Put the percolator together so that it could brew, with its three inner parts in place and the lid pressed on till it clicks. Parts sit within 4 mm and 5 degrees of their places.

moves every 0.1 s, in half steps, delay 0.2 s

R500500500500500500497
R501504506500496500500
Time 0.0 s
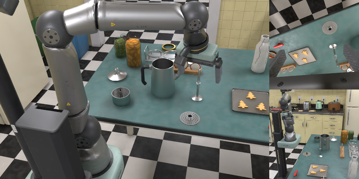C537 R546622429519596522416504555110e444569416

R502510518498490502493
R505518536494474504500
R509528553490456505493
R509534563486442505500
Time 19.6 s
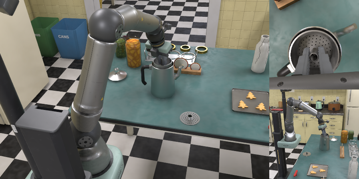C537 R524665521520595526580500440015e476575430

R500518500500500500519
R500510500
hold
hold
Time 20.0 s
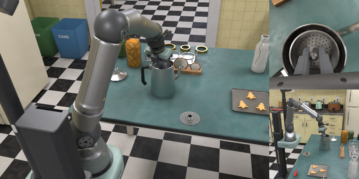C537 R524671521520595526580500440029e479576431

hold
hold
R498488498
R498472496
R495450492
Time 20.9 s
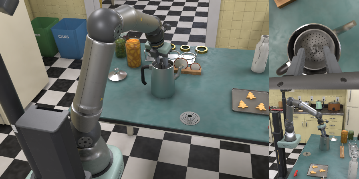C537 R523661519520595526580500440034e474574428

R535496411500514500503
R540510404500518500500
R540520406500520500500
R539534410500520498500
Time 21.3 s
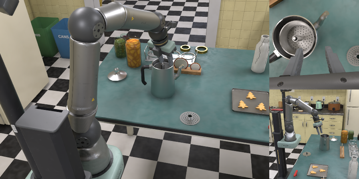C537 R528656505522594525575500434041e462571423

R539546412500522498505
R535558421500522500500
R532568431500520500503
R529580441500520498500
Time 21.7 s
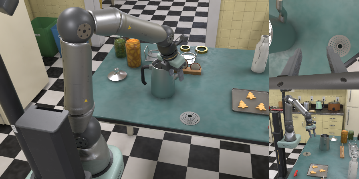C537 R537663485526594521564500423046e457570421

R528586449500520498500
R523584462500516500500e565514489
R518578470500512500503e564516493
R510558481
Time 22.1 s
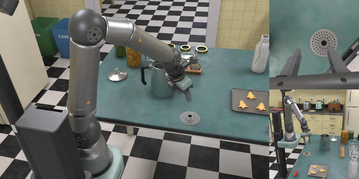C537 R544680471530594517551500414049e466571420

R505536492500504500500
R502514496
hold
hold
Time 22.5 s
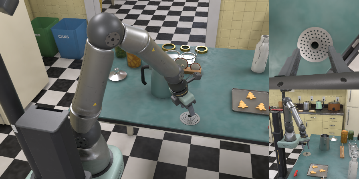C537 R546693467530594516546500411052e477574419

R500500500
R502502500
R504512502
R508522505
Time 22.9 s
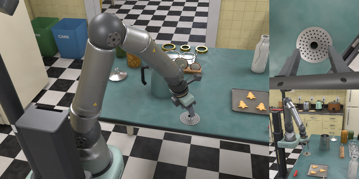C537 R546693467530594516545500411052e477574419

R510530505
R511534507
R508530505
R506522503
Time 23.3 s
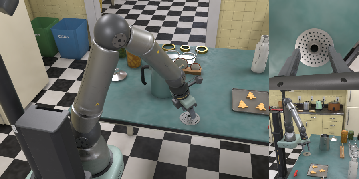C537 R548698468530594516545500411052e482576421

R504512502
hold
hold
R500498500500500498460
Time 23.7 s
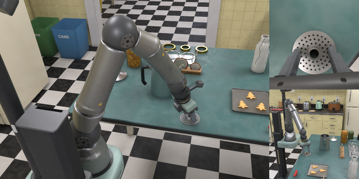C537 R549703468530594516545500411052e486578424

R500500500500500500460
R500500500500500500460
hold
hold
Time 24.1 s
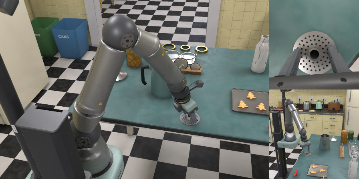C537 R549703469531594516545500411052e486578424

R500500500500500500474
hold
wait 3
R498486502
R497468506500498500500
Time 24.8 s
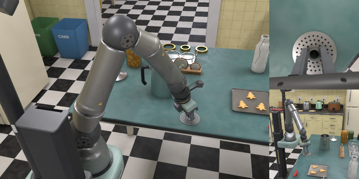C537 R549703469531594516545500411022e486578424

R493440513500492500500
R492418519500490500500
R488404525500486500500
R487398531500484500500
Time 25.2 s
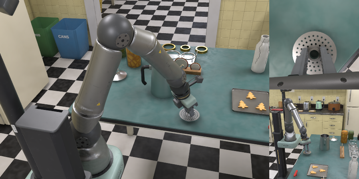C537 R549696470531594516548500412022e481576421

R483398538500482500500
R478402546500480502500
R473412556500480502500
R469422565500480500500
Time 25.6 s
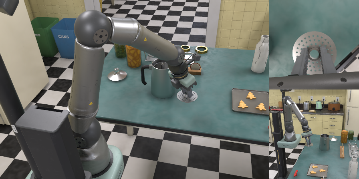C537 R546673477529594520557499418022e467571419

R465438579500480500500
R459456590500480500500
R456476596502482500500e529506506
R452490598502484500500
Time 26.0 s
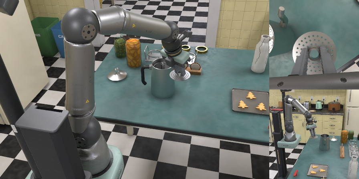C537 R538656491525594523569500428022e460570421

R458502592500486500500
R459512586500488500500
R471516561502492500500
R485514533502496500500
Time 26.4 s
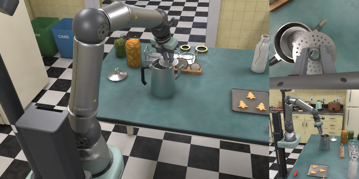C537 R528653512522594526578500437022e468572424

R493508515
hold
R500500500
hold
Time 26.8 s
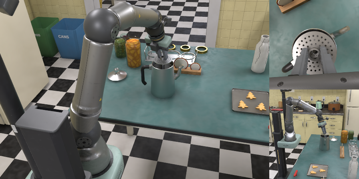C537 R524656521521594528580500440022e473574427

R500502500
R500510500
R500520500
R500524500
R500522500
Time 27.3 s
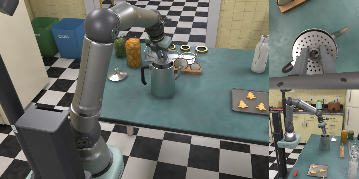C537 R524657521521594528580500440022e474574427

R500522500
R500522500
R500520500
R500518498500500500523
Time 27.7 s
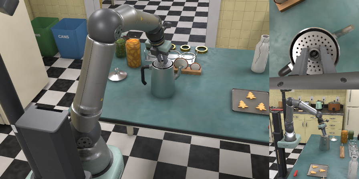C537 R524662521521594528580500440022e475574428

R500510500
R500504500
hold
hold
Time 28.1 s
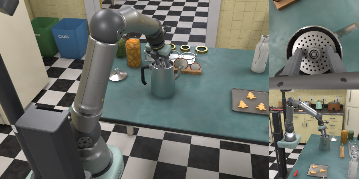C537 R524666521521594528580500440045e477575429

hold
R500488498
R496472496
R490454499500498500500
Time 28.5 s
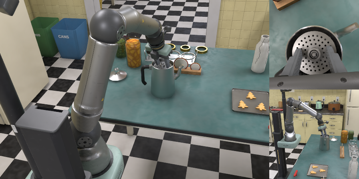C537 R524666521521594528580500440045e477575429

R480444504500494500503e473490488
R457454518500492500500e473492492
R432474532500488500500e478494504
R417498545500484500500e487498511
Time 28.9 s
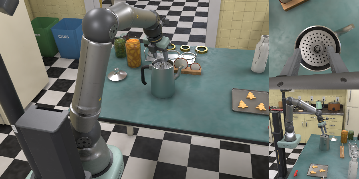C537 R520655521520594529582500443048e472573427

R414514549500482500503e500502518
R414526549500480500500e510506521
R416530549502478500500e516508525
R418534549502476500500
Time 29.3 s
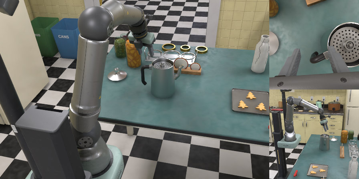C537 R502656531517594531588500453051e469573429

R418538549500476500503
R418540549500478500500
R422542549502480500500
R424548549502480500500
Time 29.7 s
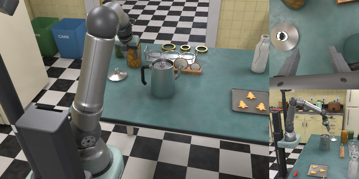C537 R484664541511594534595499469054e473575436

R428552548502480500503
R439556543500484500500e519530561
R455556534500488500500
R474546522
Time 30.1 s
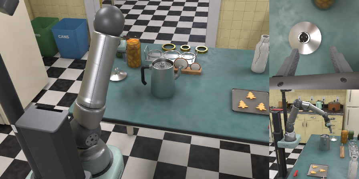C537 R467675552506593536599499484057e476580448

R489530513502496502500
R496514504
R502504500500500500500
hold
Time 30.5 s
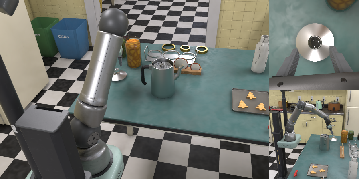C537 R462683556504593536599500489057e478585458

hold
R500510504
R501520508
R501534514
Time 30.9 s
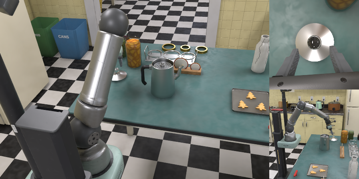C537 R462684556504593536599500489057e478585458

R503544518
R503544518
R503532514
R501522508
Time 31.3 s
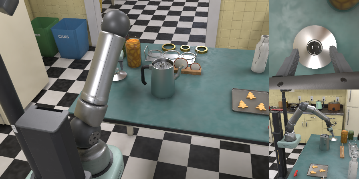C537 R463692559504593536599500489057e479588463

R501518506
R500510504
R500504502
R500500500
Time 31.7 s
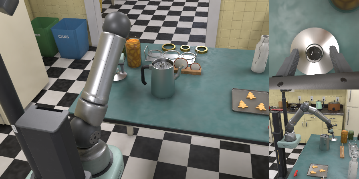C537 R463697561504593536599500489057e480591467

R500500500500500500460
R500498500500500500460
R500500500500500500460
hold
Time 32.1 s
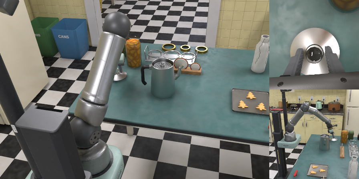C537 R463697561504593536599500489029e479591468

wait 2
R504486498
R508468495500502500500
R513442491500506500500e503480468
R521422486500510500500e500472454
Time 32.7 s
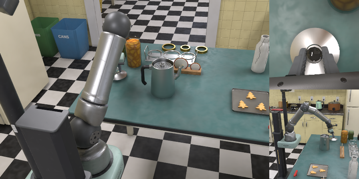C537 R463695561504593536599500488028e480591467

R530408479500514500500e493466444
R538404475500514500500
R547408468500516500500
R555412463500518500500
